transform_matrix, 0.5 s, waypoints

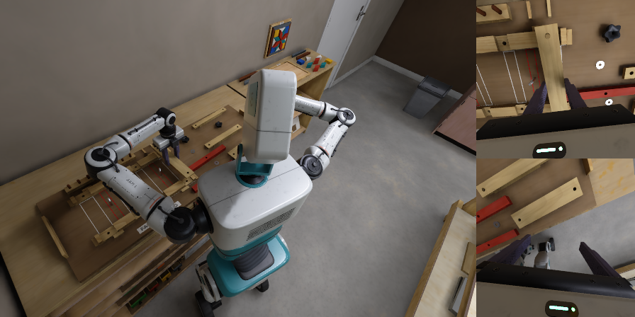R 360 -301 157, 0 0 -100, -30 -96 0, 128. L 483 133 89, 0 0 -100, 31 -95 -1, 45. Base. Camera -257 309 984, 52 -39 -76, -50 -86 11
right matrix: 0.955 -0.296 0.000 0.360 -0.296 -0.955 -0.005 -0.301 0.001 0.005 -1.000 0.157; gripper: 0.128
left matrix: 0.949 0.314 -0.005 0.483 0.314 -0.949 0.005 0.133 -0.003 -0.006 -1.000 0.089; gripper: 0.045
base: 0.000 0.000 0.000

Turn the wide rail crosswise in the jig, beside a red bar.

right matrix: 0.956 -0.295 0.002 0.360 -0.295 -0.956 0.004 -0.301 0.000 -0.004 -1.000 0.157
left matrix: 0.966 0.260 0.005 0.486 0.260 -0.966 0.002 0.128 0.005 -0.001 -1.000 0.062; gripper: 0.035
